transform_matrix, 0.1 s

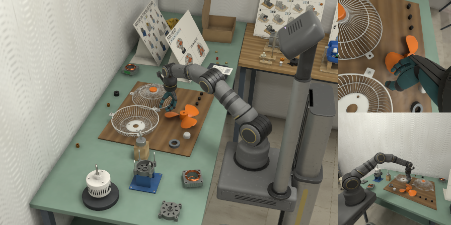R 515 -297 83, 50 35 -79, -65 -46 -61, 28, tips 13 19 105, 18 59 105, 3 59 105. Base. Camera 64 1353 1297, 20 -78 -59, -97 -24 -1
matrix: 0.575 -0.650 0.497 0.515 -0.818 -0.457 0.350 -0.297 0.000 -0.608 -0.794 0.083; gripper: 0.028; thumb: 0.013 0.019 0.105; index: 0.018 0.059 0.105; middle: 0.003 0.059 0.105
base: 0.000 0.000 0.000

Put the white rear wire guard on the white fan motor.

matrix: 0.575 -0.649 0.498 0.532 -0.818 -0.457 0.350 -0.283 0.000 -0.608 -0.794 0.062; gripper: 0.027; thumb: 0.012 0.018 0.104; middle: 0.003 0.060 0.105
